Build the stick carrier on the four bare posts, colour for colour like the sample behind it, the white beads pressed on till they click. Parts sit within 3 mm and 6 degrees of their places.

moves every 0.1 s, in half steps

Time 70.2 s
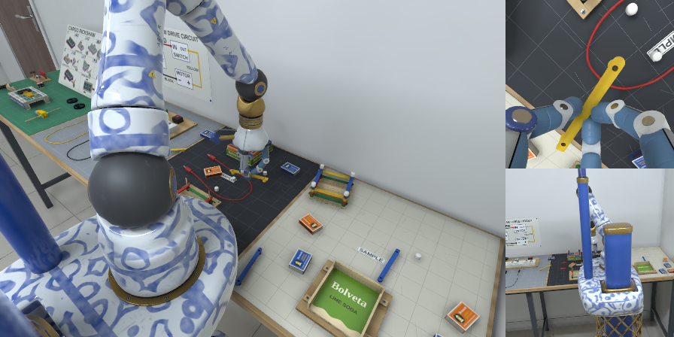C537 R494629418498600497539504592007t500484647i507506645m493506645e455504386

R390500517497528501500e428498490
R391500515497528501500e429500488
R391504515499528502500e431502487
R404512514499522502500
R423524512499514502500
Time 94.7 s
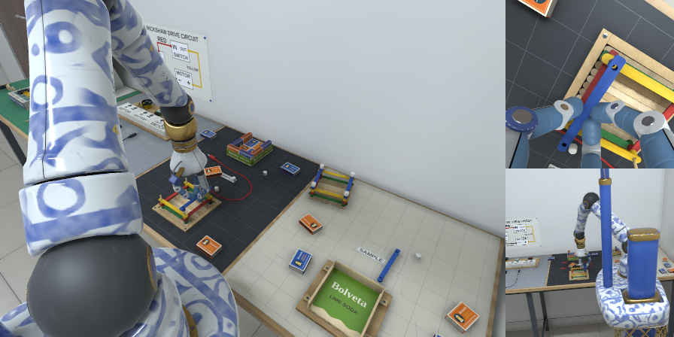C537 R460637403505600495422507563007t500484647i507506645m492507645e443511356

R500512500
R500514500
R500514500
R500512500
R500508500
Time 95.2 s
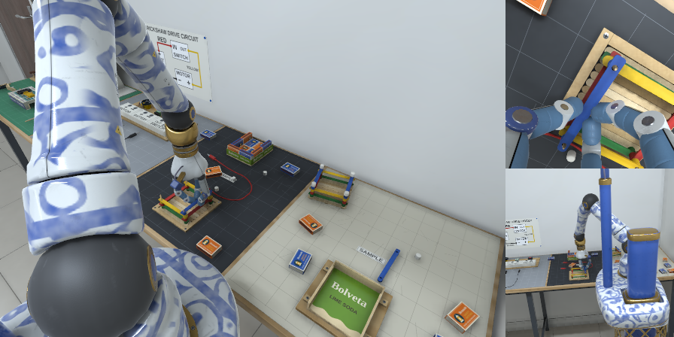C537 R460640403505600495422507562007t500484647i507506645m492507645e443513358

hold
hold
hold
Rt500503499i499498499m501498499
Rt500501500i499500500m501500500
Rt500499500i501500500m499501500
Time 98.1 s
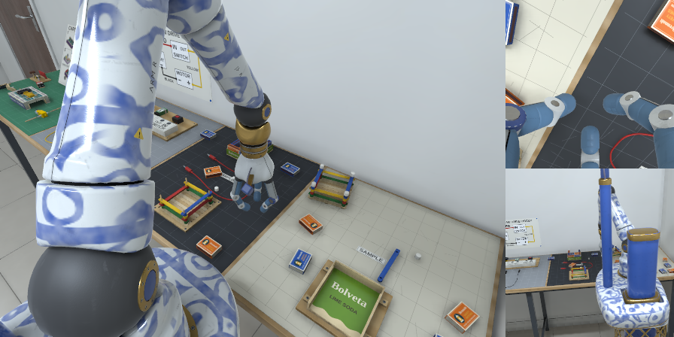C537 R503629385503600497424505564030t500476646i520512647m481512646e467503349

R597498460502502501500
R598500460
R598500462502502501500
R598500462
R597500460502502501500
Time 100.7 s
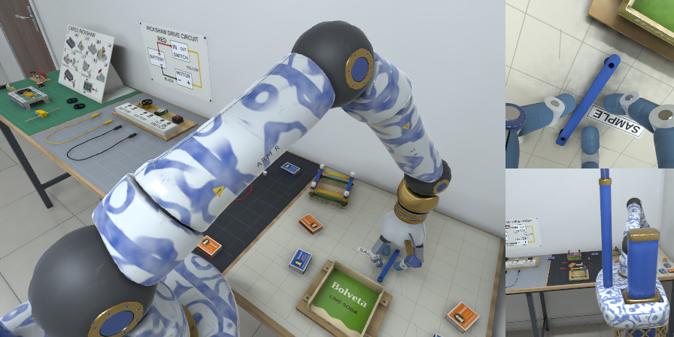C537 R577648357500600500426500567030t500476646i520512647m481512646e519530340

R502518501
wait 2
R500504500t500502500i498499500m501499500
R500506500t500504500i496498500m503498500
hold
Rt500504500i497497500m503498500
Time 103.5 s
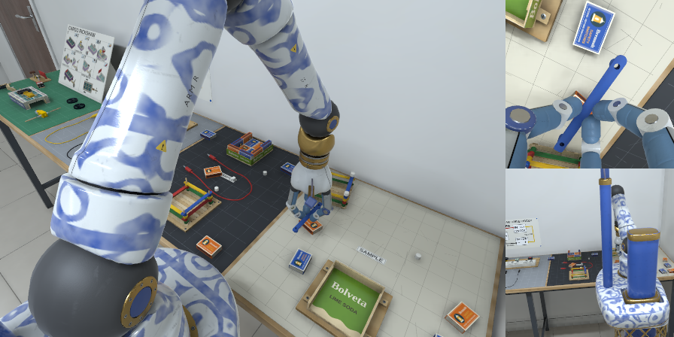C537 R528629378502600498424503565008t500483647i509506645m494505645e485506346

R401500541
R401500541500498500500
R401498541
R400498543498498499500i501497499m500495499
R400500543e436502516
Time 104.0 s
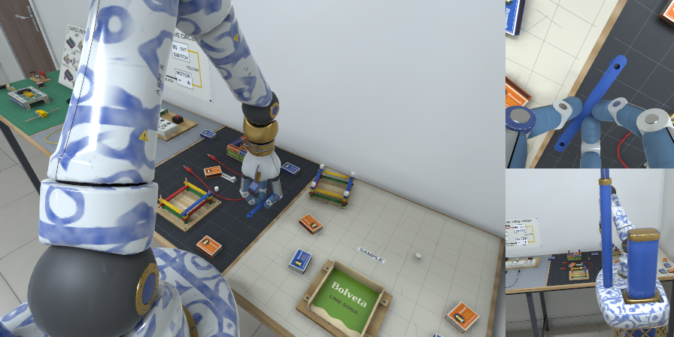C537 R501629390503600498424504565008t500483647i509506645m493505645e469504349

R401500541e437504514
R403500542500498500500
R403500542
R401500541500498500500
R401500541t500506497i501497500
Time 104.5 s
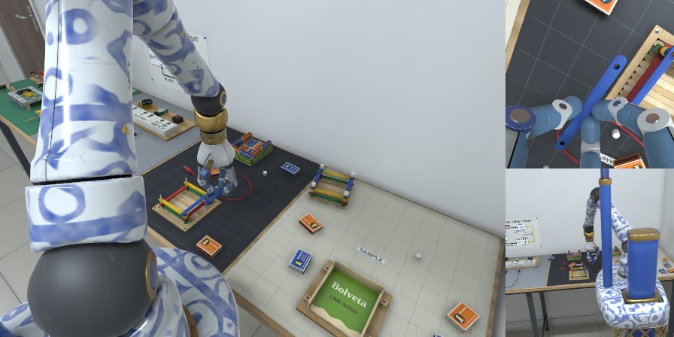C537 R477629400504600497423505564008t500483647i510506645m493505645e453505352

R401500541498498499500
R400500543
R401500541e443522510
R403504542500498500500
R403508540
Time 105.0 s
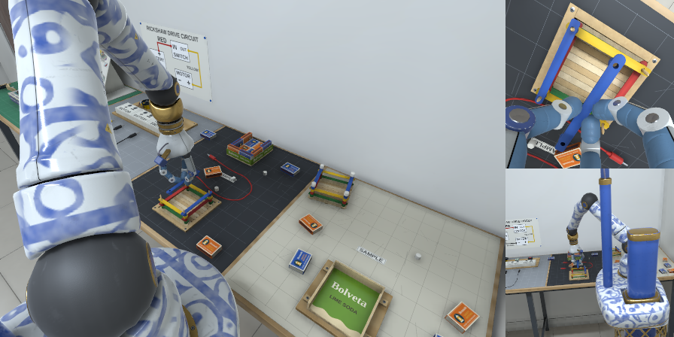C537 R449629413505600496422506562008t500483646i510506645m493505645e439511355

R421520535
R443526525
R470520513
hold
hold
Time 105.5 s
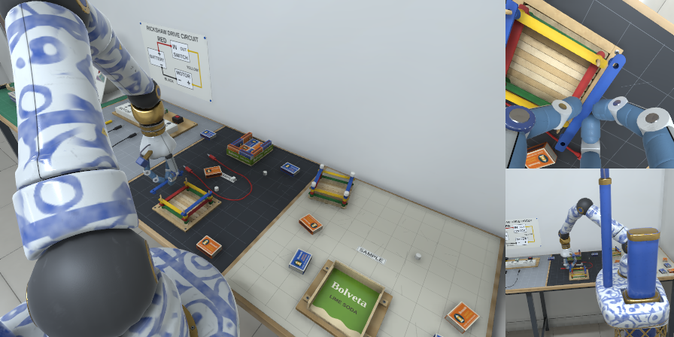C537 R438633417505600496422506562008t500483646i510506645m493505645e432517358

hold
R506504501499498502500
R514506504498498504500
R517508505498498504500
R515506505497498503500
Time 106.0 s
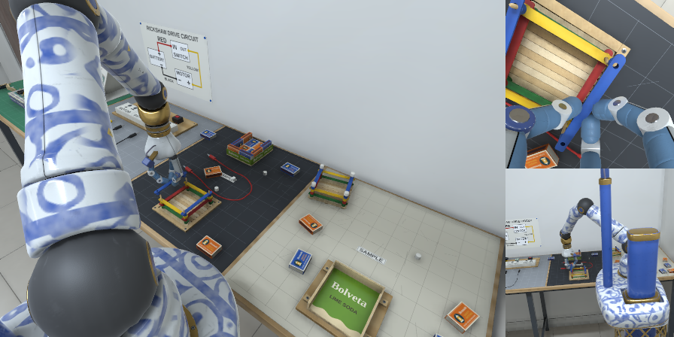C537 R441635418503600495421505561008t500483646i510506645m493505645e435518360

R510506502
hold
R500506500
R501508498
R501512498
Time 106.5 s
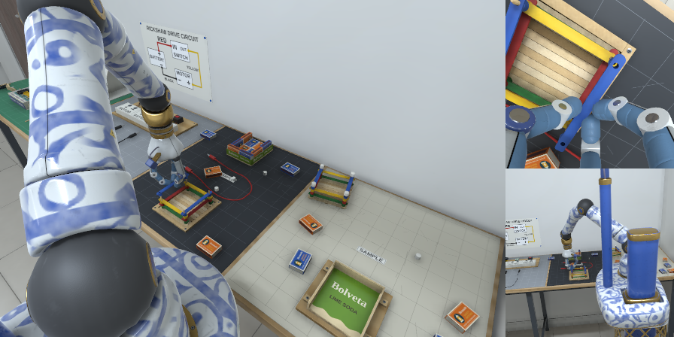C537 R442637418503600494421505561008t500483646i510506645m493505645e436519361

R500514500
R500514500
R500514500
R500510500
R500508500
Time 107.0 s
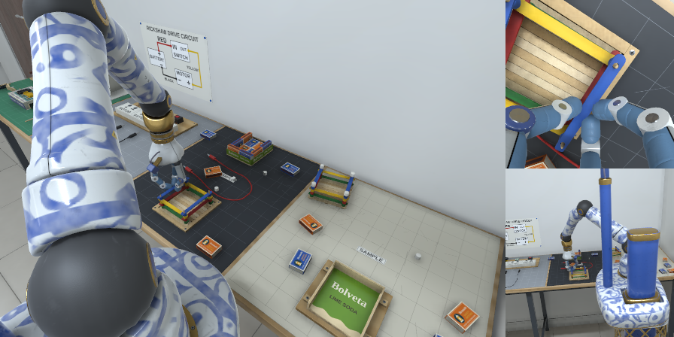C537 R441640418502600494421505561008t500483646i510506645m493505645e436521363

hold
hold
hold
Rt500503499i500499500m500498500
Rt500501500i499500500m501500500
Rt500499500i501500500m499500500
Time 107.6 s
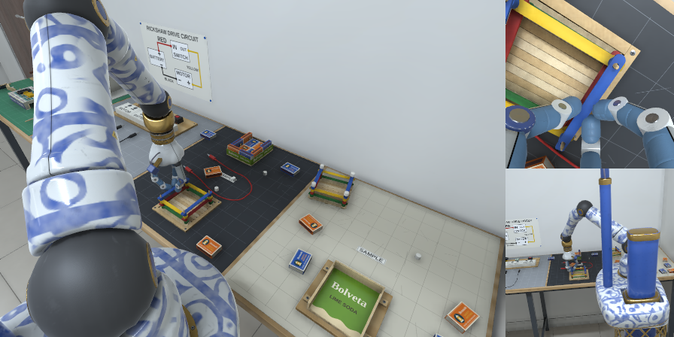C537 R442640418502600494421505561009t500483647i510506645m493505646e436522363

Rt500498500i502501500m498501500
Rt500498500i503501500m497501500
Rt500497499i504502500m496501500
Rt500494500i507504501m490505501
Rt500497500i507504501m490505501
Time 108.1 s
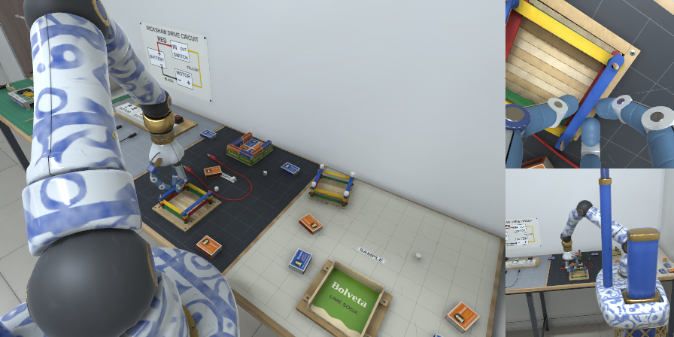C537 R442640418502600494421505561018t500478646i514508645m489507646e436522363

hold
Ri503502501m495502501
hold
hold
R512470503m499500500
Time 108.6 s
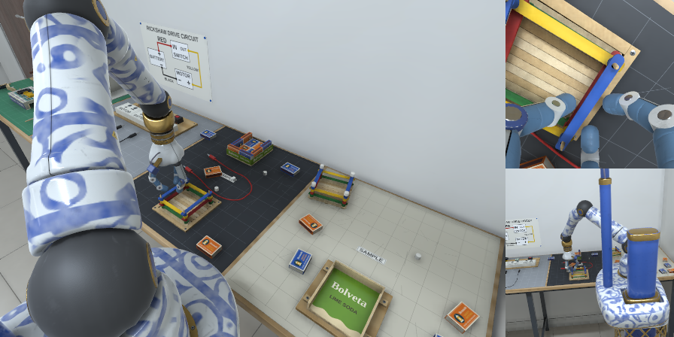C537 R442640418503600494421506561029t500477647i519511646m481511647e436522363

R526442509e514472484
R555440520501494503500e528476491
R580456531501490503500
R597476538502488501500
R603492539502486501500
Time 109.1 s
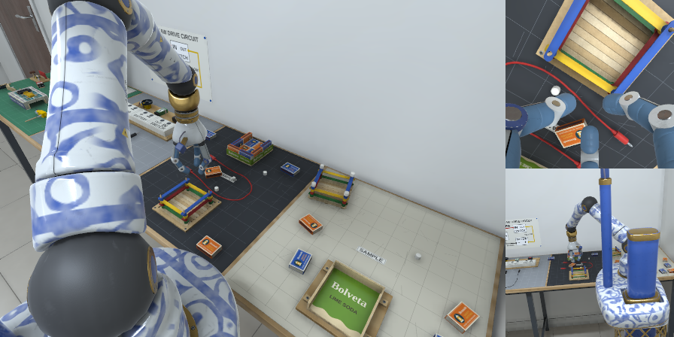C537 R458629424502600495417504556030t500477647i519511647m480511647e445518362

R604500537504486502500
R603500539504486502500
R603500539504486502500
R603500539504486502500
R601502538504486502500
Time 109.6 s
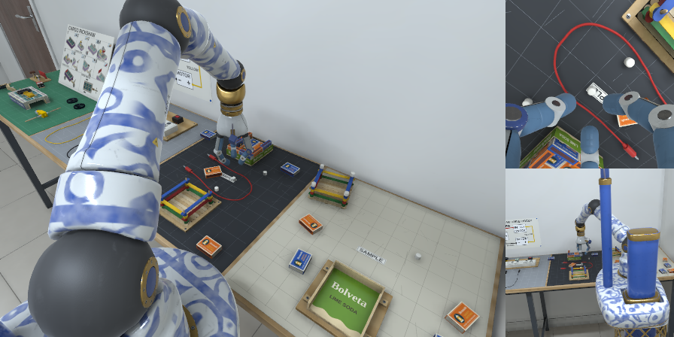C537 R488628435500600498410501543030t500477647i519511647m480511647e463526369

R601508538504486500500e558552521
R596526536504486500500e556566522
R583548530504488500500
R556562521503492499500
R528562510503496499500
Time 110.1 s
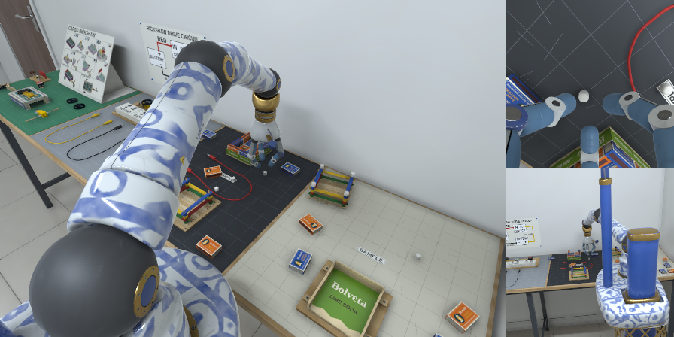C537 R508639442500600499406500534030t500477647i519511647m480511647e477544374

R509540504
R502516501502498501500
hold
hold
hold
hold
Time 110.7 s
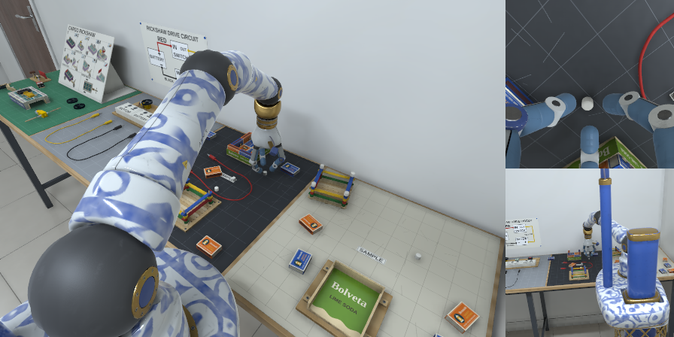C537 R509643443500600500406500533030t500477647i519511647m480511647e479547375

R500508504
R500520511
R502528510
R502528505
R500522500
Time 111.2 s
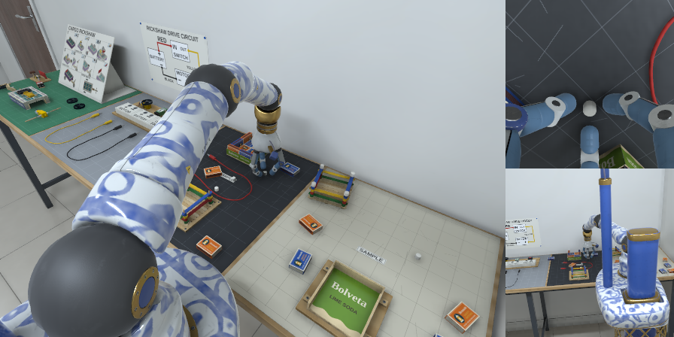C537 R509648445500600500406500533030t500477647i519511647m480511647e480553376

R500516500
hold
hold
Rt500503500i498499500m502498500
Rt500505500i496497500m504497500
hold
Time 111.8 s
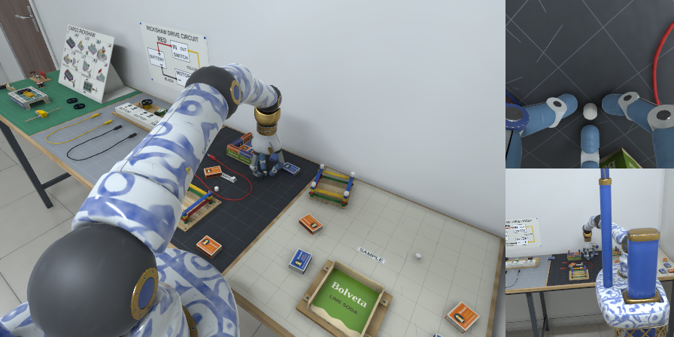C537 R509649445500600500406500533026t500479647i518511647m482511647e480554376

Rt500505500i496497500m504497500
Rt500505500i496498500m504497500
Rt500505500i496498500m504498500
Rt500505500i496498500m504498500
Rt500505500i496498500m504498500
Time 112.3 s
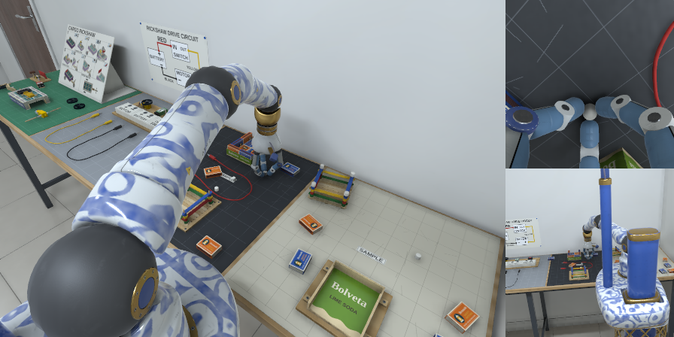C537 R509649445500600500406500533013t500486647i513507647m487507647e480554376

Rt500505500i496498500m504498500
Rt500501500i499500500m501500500
Rt500504498i494497497m506497497
R498508499t500508495i489494493m511494493
R498506499t500511494i486492491m514492491
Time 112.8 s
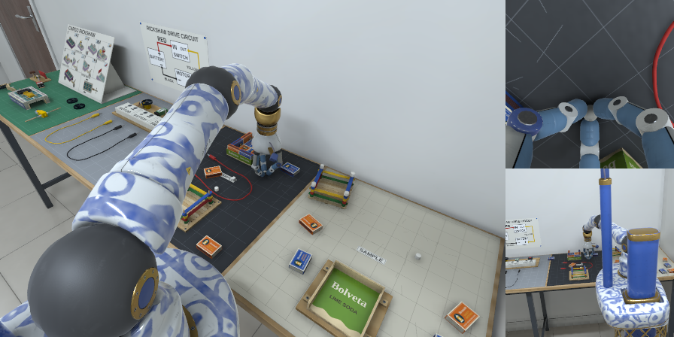C537 R509649445500600500406500533008t500489646i511506646m489506646e480554376

R498498499
R498486499t500509495
R498462499
R495442498500494500500
R487432490500482500500
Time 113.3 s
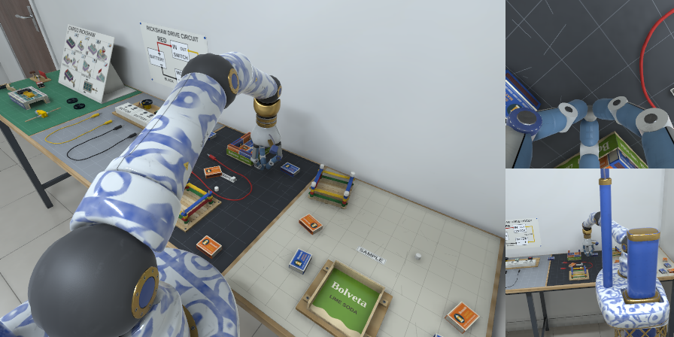C537 R508640444500600500405500530007t500489646i510506646m489506646e479549375

R479434482500472500500
R466444474500466500500
R455458467498464499500
R448472459498464499500e467434477
R445482456500464500500e467440477
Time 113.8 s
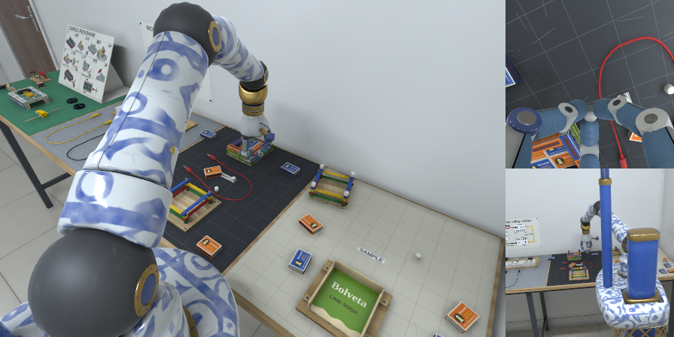C537 R499629437500600501400500502007t500489646i510506646m489506646e473530369

R443492455499464502500
R441496454497464501500
R444500453498464499500
R442500453500464500500
R442500453499464502500
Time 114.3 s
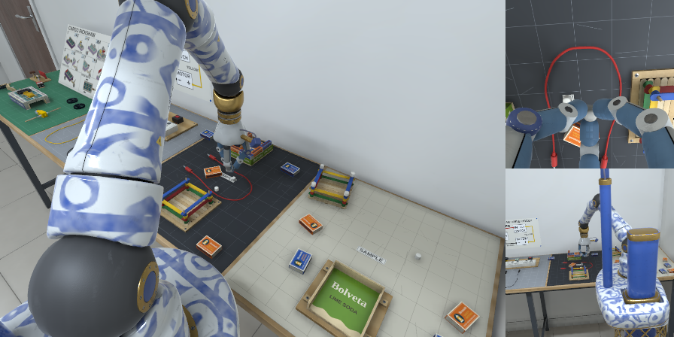C537 R483629424500600501406500466007t500489646i510506646m489506646e467517362

R443500455497466501500
R445504456498466499500
R445508456500466500500m513494493
R452516461499476502500
R463524470497488501500
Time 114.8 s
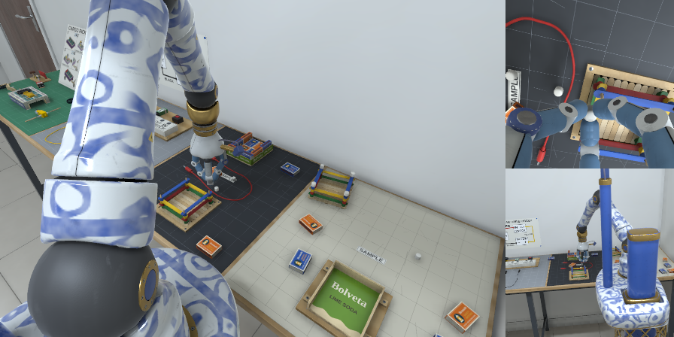C537 R469631413500600500418500442007t500489646i511506646m490506646e463510357

R479518484
R492506494500500500500
R501500498
hold
hold
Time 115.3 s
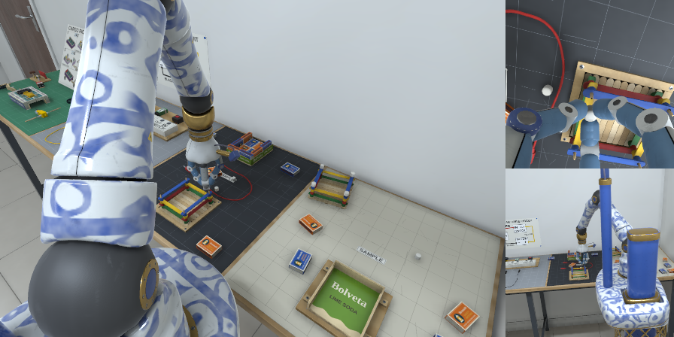C537 R467633412500600500419500442007t500489646i511506646m490506646e462510357

hold
R503504499e494502504
R503510497
R504512495
R507510494
